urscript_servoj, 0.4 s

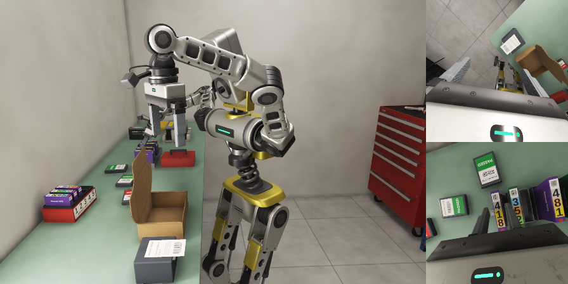R joints 68 133 -87 115 -93 43 22, 213 -623 140, 41 -29 -86, -57 -82 0, 34. L joints 142 25 -131 49 -47 110 -165, 490 276 452, 0 0 -100, 0 -100 0, 110. Torso joints 442. Base. Camera 771 859 635, -55 -78 -30, -81 58 -3
servoj([1.1867, 2.3243, -1.5189, 2.0022, -1.6250, 0.7531, 0.3820]) # right
rq_move(176) # right
servoj([2.4813, 0.4283, -2.2878, 0.8590, -0.8123, 1.9284, -2.8745]) # left
rq_move(0) # left
set_torso([0.442])
set_base([0.000, 0.000, 0.0000])

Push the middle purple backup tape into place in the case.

servoj([1.1831, 2.3038, -1.5666, 1.9961, -1.6647, 0.7102, 0.4091]) # right
servoj([2.4808, 0.4272, -2.2877, 0.8578, -0.8122, 1.9288, -2.8744]) # left
set_base([0.000, 0.000, 0.0001])
